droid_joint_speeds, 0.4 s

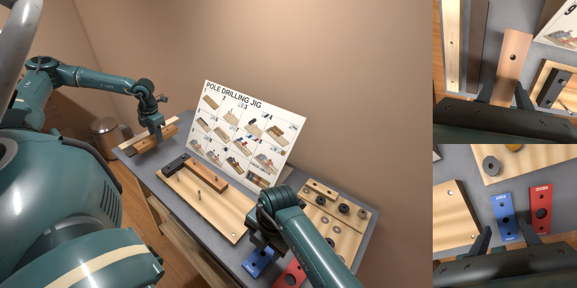R joints 81 65 -96 123 -102 80 -119, 362 -259 54, 0 0 -100, -2 -100 0, 59. L joints 101 65 -112 113 -90 77 -131, 407 297 90, -1 0 -100, 2 -100 0, 40. Torso joints 410. Base. Camera 120 -338 618, 53 53 -66, 70 -72 -2

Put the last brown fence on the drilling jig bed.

[0.00, 0.00, 0.00, 0.00, 0.00, 0.00, 0.00, 0.46, 0.02, -0.21, 0.09, 0.16, 0.02, 0.06, 1.07, 0.72, 0.000, 0.000, 0.000, 0.000]
